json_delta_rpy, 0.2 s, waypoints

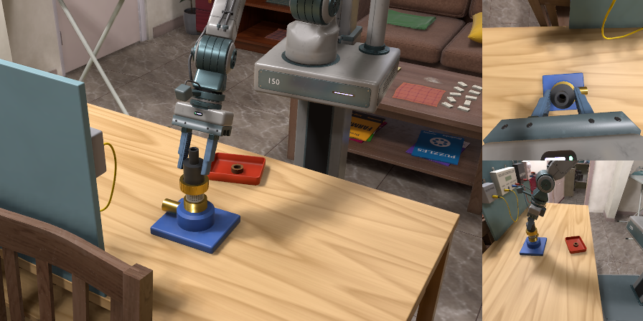R 727 -25 155, 41 -2 -91, -4 -100 0, 43. Base. Camera 1674 485 787, -80 -34 -50, -40 92 1

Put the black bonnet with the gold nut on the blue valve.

{"arm": {"position": {"x": 0.3, "y": 0.1, "z": -2.8}, "rotation": {"roll": 0.0, "pitch": -0.1, "yaw": 0.0}, "grip": 0.34}, "base": {"forward": 0.1, "left": 0.0, "turn_left": 0.0}}
